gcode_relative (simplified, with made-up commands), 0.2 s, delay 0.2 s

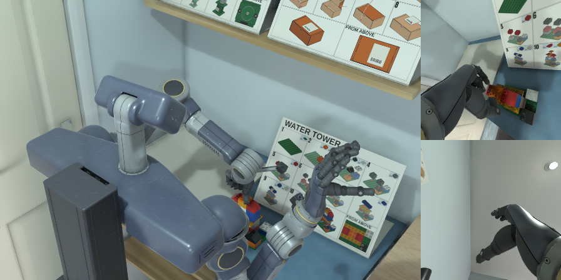R 294 -416 529, 53 -74 41, -13 41 90, 96, tips 15 -12 123, 21 106 124, 4 106 125, -13 107 122, -28 104 102. L 431 -25 144, 0 0 -100, -70 -71 0, 21, tips 17 -22 106, 17 -72 108, 6 -44 74, -10 -40 65, -22 -40 58. Base. Camera -584 -744 1229, 62 53 -58, 65 -76 1

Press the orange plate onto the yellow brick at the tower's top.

T2 G91 G1 X5.2 Y41.2 Z16.1 A0.0 B0.0 C0.0 S27.4
